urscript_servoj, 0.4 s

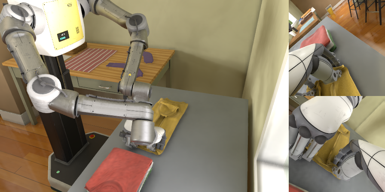R joints 50 39 -56 61 108 -62 -78, 677 -216 16, 0 9 -100, 0 100 9, 2, tips 18 45 131, 24 63 133, 6 63 133, -11 62 131. L joints 80 2 -107 66 101 -23 -18, 568 -216 16, 0 5 -100, 0 100 5, 2, tips 18 -46 131, 25 -63 134, 7 -64 134, -11 -61 132. Torso joints 802. Base. Camera 964 -834 700, -39 76 -53, 90 43 -5
servoj([0.8776, 0.6814, -0.9783, 1.0690, 1.8877, -1.0809, -1.3671]) # right
rq_move(250) # right
set_thumb([0.018, 0.045, 0.131]) # right
set_index([0.024, 0.063, 0.133]) # right
set_middle([0.006, 0.063, 0.133]) # right
set_ring([-0.011, 0.062, 0.131]) # right
servoj([1.4017, 0.0420, -1.8653, 1.1556, 1.7655, -0.3953, -0.3055]) # left
rq_move(251) # left
set_thumb([0.018, -0.046, 0.131]) # left
set_index([0.025, -0.063, 0.134]) # left
set_middle([0.007, -0.064, 0.134]) # left
set_ring([-0.011, -0.061, 0.132]) # left
set_torso([0.802])
set_base([0.000, 0.000, 0.0000])

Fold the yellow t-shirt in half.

servoj([0.8811, 0.6838, -0.9863, 1.0721, 1.8930, -1.0771, -1.3642]) # right
rq_move(255) # right
set_thumb([0.018, 0.054, 0.129]) # right
set_index([0.023, 0.055, 0.132]) # right
set_middle([0.006, 0.059, 0.133]) # right
set_ring([-0.011, 0.058, 0.131]) # right
servoj([1.4068, 0.0439, -1.8704, 1.1609, 1.7624, -0.3942, -0.2974]) # left
rq_move(255) # left
set_thumb([0.018, -0.054, 0.128]) # left
set_index([0.024, -0.056, 0.132]) # left
set_middle([0.006, -0.061, 0.133]) # left
set_ring([-0.011, -0.060, 0.131]) # left
